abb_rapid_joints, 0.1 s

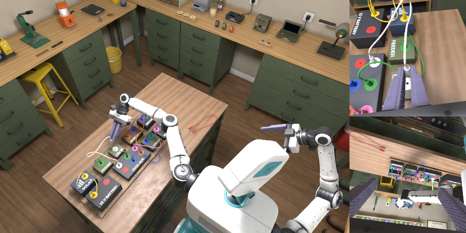R joints 85 20 -33 94 111 -97 -17, 382 21 381, -15 78 -61, -98 -19 0, 128. L joints 87 43 85 52 50 94 88, 72 749 133, -71 -7 -70, -10 99 0, 11. Torso joints 358. Base. Camera -377 -1 1325, 52 36 -77, 58 -82 1
T_ROB_R: MoveAbsJ [85.1,19.7,-33.2,94.4,111.3,-96.5,-16.6], vmax, fine, tool0;
T_ROB_R: g_MoveTo 128.0;
T_ROB_L: MoveAbsJ [87.4,43.2,85.2,52.0,49.7,93.5,87.5], vmax, fine, tool0;
T_ROB_L: g_MoveTo 10.7;
Set_torso [357.7];
Set_base [0.0,0.0,0.0];

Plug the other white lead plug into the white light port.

T_ROB_L: g_MoveTo 0.5;
Set_base [0.2,0.0,0.0];
